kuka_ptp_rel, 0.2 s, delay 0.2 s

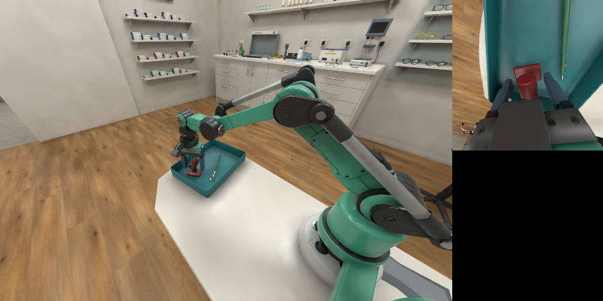R joints -11 56 119 0 90 67, 432 87 41, 0 0 -100, -82 -57 0, 53. Camera 63 280 402, 58 -55 -59, -69 -73 0

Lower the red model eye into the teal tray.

PTP_REL {A1 0.00, A2 -3.60, A3 -5.64, A4 0.00, A5 0.00, A6 0.00}
GRIP(75.8)
